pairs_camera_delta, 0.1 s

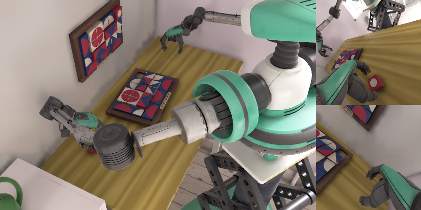R 68 -261 1583, -1 70 72, -93 -28 25, 57, tips 15 11 125, 24 83 126, 6 83 125, -10 40 66, -21 39 60. L -245 126 1249, -1 70 72, -92 28 -29, 56, tips 15 -11 125, 24 -82 125, 6 -82 126, -10 -40 66, -22 -39 60. Base. Camera 1045, 1 -70 -72

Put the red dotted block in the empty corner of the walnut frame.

R: position x=+0 y=+0 z=+0 grip=-1 thumb thumb_x=+0 thumb_y=+0 thumb_z=+0 middle middle_x=+0 middle_y=-1 middle_z=+0 ring ring_x=+0 ring_y=+0 ring_z=-1 little little_x=-1 little_y=+0 little_z=+0 | L: position x=+0 y=+0 z=+0 rotation rx=-0.1 ry=+0.0 rz=+0.0 thumb thumb_x=+0 thumb_y=+0 thumb_z=+0 index index_x=+0 index_y=+0 index_z=+0 ring ring_x=+0 ring_y=+0 ring_z=-1 little little_x=+1 little_y=+0 little_z=+0 | base forward=+0 left=+0 turn_left=+0.0
